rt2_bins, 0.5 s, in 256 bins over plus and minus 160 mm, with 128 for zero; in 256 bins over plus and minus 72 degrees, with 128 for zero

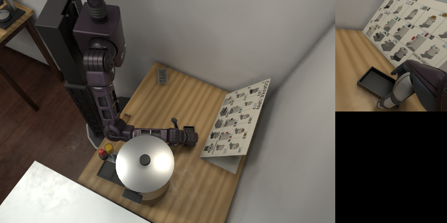R 485 -265 37, -3 28 -96, 99 11 0, 46, tips 13 -2 105, 13 78 107, 5 36 62, -8 33 55, -18 33 50. Base. Camera 369 -724 1152, -1 47 -88, 99 12 5

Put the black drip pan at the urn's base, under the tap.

0 128 128 118 128 128 128 121 128 134 128 128 132 128 128 128 128 128 128 128 128 128 128 128 128 128
